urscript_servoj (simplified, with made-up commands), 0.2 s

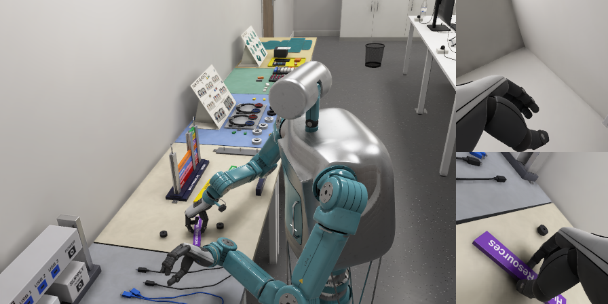R joints 21 34 -37 121 6 -83 52, 457 -199 15, 1 0 -100, 99 -12 1, 11, tips 15 28 124, 16 65 125, 6 44 72. L joints 35 21 -57 100 94 98 -101, 542 236 221, 70 70 -17, -13 -12 -98, 32, tips 14 -23 125, 21 -70 125, 4 -70 125. Torso joints 265. Base. Camera 445 1057 1005, -9 -88 -47, -99 13 -6
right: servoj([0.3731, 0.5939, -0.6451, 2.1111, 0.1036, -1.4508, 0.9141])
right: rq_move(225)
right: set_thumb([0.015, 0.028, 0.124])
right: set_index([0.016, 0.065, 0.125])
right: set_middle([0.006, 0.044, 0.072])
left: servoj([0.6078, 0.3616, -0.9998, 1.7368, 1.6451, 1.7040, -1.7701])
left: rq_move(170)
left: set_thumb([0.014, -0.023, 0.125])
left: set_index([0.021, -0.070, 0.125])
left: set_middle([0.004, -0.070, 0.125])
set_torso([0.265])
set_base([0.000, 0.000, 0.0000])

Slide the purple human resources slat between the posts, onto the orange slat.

right: servoj([0.3785, 0.5948, -0.6410, 2.1280, 0.1068, -1.4698, 0.9120])
right: rq_move(255)
right: set_thumb([0.017, 0.048, 0.118])
right: set_index([0.018, 0.047, 0.119])
right: set_middle([0.006, 0.044, 0.069])
left: servoj([0.6077, 0.3620, -0.9997, 1.7378, 1.6450, 1.7041, -1.7705])
left: set_middle([0.005, -0.070, 0.125])
